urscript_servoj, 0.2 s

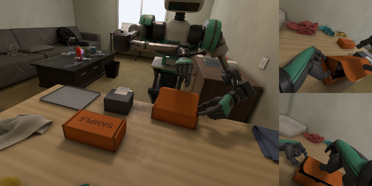R joints 89 16 -93 119 11 -96 104, 478 95 175, 49 17 -85, 87 -5 49, 29, tips 15 16 124, 15 77 125, 6 44 74, -10 40 66, -21 39 60. L joints 14 38 -4 104 84 -56 19, 518 171 80, -6 -84 -54, -100 7 0, 26, tips 10 -20 124, 14 -77 126, 6 -44 74, -10 -40 66, -21 -39 59. Torso joints 213. Base. Camera 1093 17 412, -86 -19 -46, -26 96 8
servoj([1.5590, 0.2790, -1.6293, 2.0817, 0.1994, -1.6821, 1.8191]) # right
rq_move(178) # right
set_thumb([0.015, 0.016, 0.124]) # right
set_index([0.015, 0.077, 0.125]) # right
set_middle([0.006, 0.044, 0.074]) # right
set_ring([-0.010, 0.040, 0.066]) # right
set_little([-0.021, 0.039, 0.060]) # right
servoj([0.2458, 0.6547, -0.0648, 1.8191, 1.4625, -0.9710, 0.3386]) # left
rq_move(186) # left
set_thumb([0.010, -0.020, 0.124]) # left
set_index([0.014, -0.077, 0.126]) # left
set_middle([0.006, -0.044, 0.074]) # left
set_ring([-0.010, -0.040, 0.066]) # left
set_little([-0.021, -0.039, 0.059]) # left
set_torso([0.213])
set_base([0.000, 0.000, 0.0000])

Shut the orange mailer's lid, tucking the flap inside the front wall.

servoj([1.5577, 0.2802, -1.6299, 2.0782, 0.1994, -1.6775, 1.8192]) # right
set_thumb([0.015, 0.017, 0.125]) # right
servoj([0.2390, 0.6392, -0.0761, 1.7924, 1.4618, -0.9588, 0.3026]) # left
set_thumb([0.011, -0.019, 0.125]) # left
set_index([0.015, -0.076, 0.126]) # left
